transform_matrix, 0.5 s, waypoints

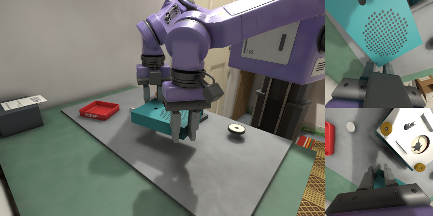R 609 -30 88, -1 -1 -100, -94 34 1, 29. L 632 158 89, 0 1 -100, -94 34 0, 29. Base. Camera 866 448 325, -47 -78 -42, -86 51 2
right matrix: -0.343 -0.939 -0.010 0.609 -0.939 0.343 -0.009 -0.030 0.012 0.006 -1.000 0.088; gripper: 0.029
left matrix: -0.339 -0.941 0.000 0.632 -0.941 0.339 0.009 0.158 -0.009 0.003 -1.000 0.089; gripper: 0.029
base: 0.000 0.000 0.000

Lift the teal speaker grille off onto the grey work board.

right matrix: -0.302 -0.953 -0.005 0.622 -0.953 0.302 0.000 -0.015 0.001 0.005 -1.000 0.031; gripper: 0.025
left matrix: -0.297 -0.955 0.001 0.637 -0.955 0.297 0.005 0.163 -0.005 0.000 -1.000 0.032; gripper: 0.025
